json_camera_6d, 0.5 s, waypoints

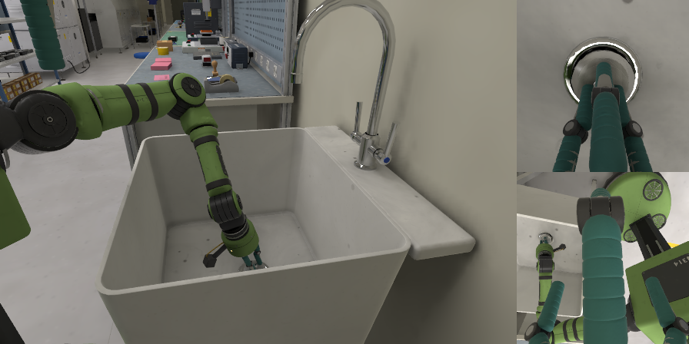R -162 -42 149, -1 87 49, -55 40 -73, 102. L -13 251 813, 27 75 60, 83 13 -54, 20. Camera 646, 1 -87 -48
{"right": {"position": [-0.162, -0.042, 0.149], "rotation": [0.833, 0.276, -0.479, -0.553, 0.400, -0.731], "gripper": 0.102}, "left": {"position": [-0.013, 0.251, 0.813], "rotation": [0.485, -0.643, 0.592, 0.831, 0.129, -0.541], "gripper": 0.020}}

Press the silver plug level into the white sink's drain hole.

{"right": {"position": [-0.162, -0.042, 0.149], "rotation": [0.833, 0.276, -0.479, -0.553, 0.400, -0.731], "gripper": 0.102}, "left": {"position": [-0.014, 0.263, 0.819], "rotation": [0.484, -0.644, 0.592, 0.831, 0.128, -0.541], "gripper": 0.011}}
